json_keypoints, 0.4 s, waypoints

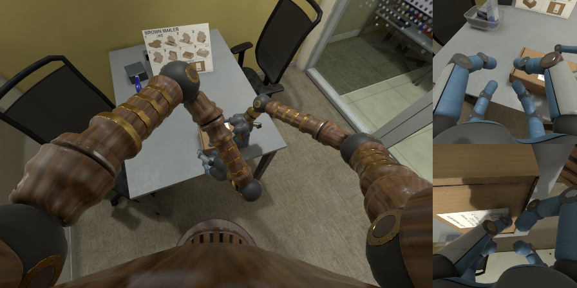R 628 -60 83, -16 51 -84, -80 43 42, 8, tips 0 7 175, 34 0 132, 0 34 132, -34 0 133. L 484 36 213, 72 54 -44, 67 -38 63, 50, tips 0 35 178, 34 0 179, 0 -35 179, -34 0 179. Base. Head 0 62. Camera 101 -3 1007, 47 0 -88, 0 -100 0
{"right": {"points": [647.0, -121.8, 184.0, 638.8, -66.2, 77.0, 616.7, -54.3, 88.5], "thumb": [0.0, 7.0, 174.7], "index": [34.2, -0.1, 132.3], "middle": [0.1, 34.1, 131.9], "ring": [-33.9, -0.1, 132.5]}, "left": {"points": [398.3, -29.3, 265.8, 507.9, 22.4, 235.3, 460.6, 48.9, 190.8], "thumb": [0.0, 34.9, 178.5], "index": [34.2, 0.5, 178.9], "middle": [0.0, -34.7, 178.7], "ring": [-34.4, 0.0, 179.0]}, "base": [0.0, 0.0, 0.000], "head": [0.002, 1.075]}

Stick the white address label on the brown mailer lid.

{"right": {"points": [649.4, -128.6, 222.5, 648.3, -77.4, 111.6, 611.9, -57.8, 130.3], "thumb": [0.0, -10.5, 184.0], "index": [34.2, -0.1, 132.2], "middle": [0.1, 34.0, 131.9], "ring": [-34.4, -0.9, 132.2]}, "left": {"points": [398.8, -29.4, 265.8, 508.4, 22.4, 235.2, 461.0, 48.9, 190.7], "thumb": [0.0, 35.0, 178.5], "index": [34.3, 0.4, 178.9], "middle": [0.0, -34.9, 178.6], "ring": [-34.6, 0.0, 178.9]}, "base": [0.1, -0.1, 0.000]}
